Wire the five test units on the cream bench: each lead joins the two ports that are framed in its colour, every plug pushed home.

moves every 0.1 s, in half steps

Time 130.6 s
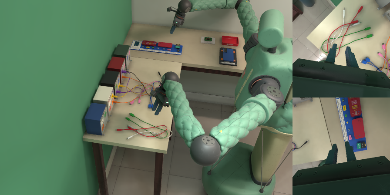C543 R549794735466594506518500598023e679762787 L518808549466593485460500592026e562743438

L464538593504446495500
L463538594505448497500
L465538591505448497500
L464538593504448498500e427518619
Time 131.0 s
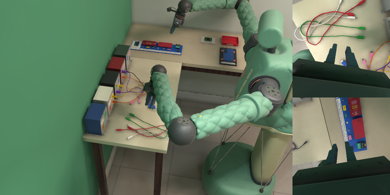C543 R549794735466594506518500598023e679762787 L509818572479595476425500566026e542745462

L464536593504448498500e435520615
L464536595507448498500e442530613
L464538593507448498500e450536607
L466540587506450500500e458536603
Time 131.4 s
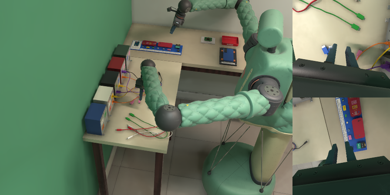C543 R549794735466594506518500598023e679762787 L502825590489596473408500538026e531749485

L469538581506454500500
L475534560504466501500
L485530534503480503500
L494518513
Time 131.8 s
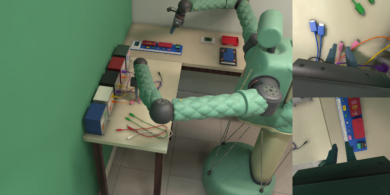C543 R549794735466594506518500598023e679762787 L495834605498596473400500508026e526755499

L500504503
hold
hold
L501498498
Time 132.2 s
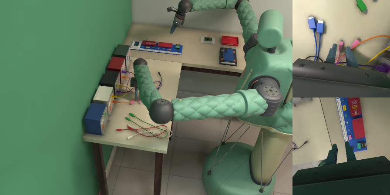C543 R549794735466594506518500598023e679762787 L495835606498596474400500508026e525756500

hold
hold
L501498496
hold
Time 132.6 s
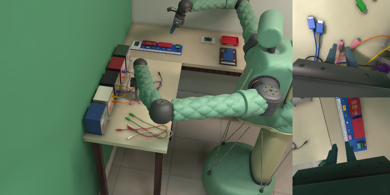C543 R549794735466594506518500598023e679762787 L495835606497596474400500508026e525756499

hold
L501496498
hold
L501502498506500500500
L504510498515500497500
L504522498515500497500
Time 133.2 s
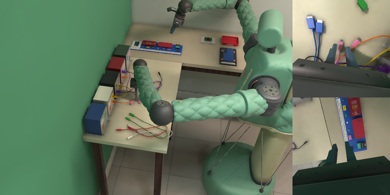C543 R549794735466594506518500598023e679762787 L495836606498598478400500508026e526757497

L503530497
L504524498503500500500
L503510500
hold
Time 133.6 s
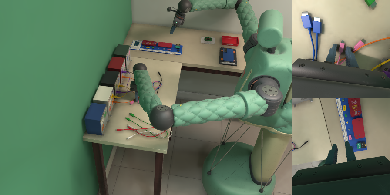C543 R549794735466594506518500598023e679762787 L495841606499598482400500508026e526761495

hold
L503498497500500500474
hold
hold
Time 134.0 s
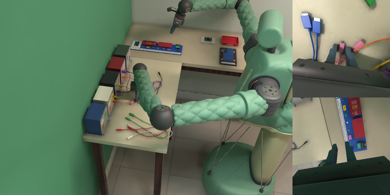C543 R549794735466594506518500598023e679762787 L495841606499598482400500508013e526761495

hold
hold
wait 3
L522482495
L545464493
